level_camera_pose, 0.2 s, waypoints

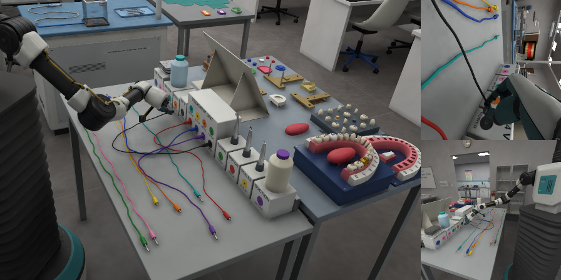R -97 963 1594, 56 72 41, -60 2 80, 0, tips 16 37 124, 15 59 126, 6 45 62, -10 43 56, -22 42 51. Base. Camera 1022, 5 57 82, 100 -9 0
R476741648556572541440502580000t500500500i500500500m500500500r500500500l500500500 B500500500

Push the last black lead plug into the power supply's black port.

R481742648559571539445501583000t504525489i505473488m500500501l501499501
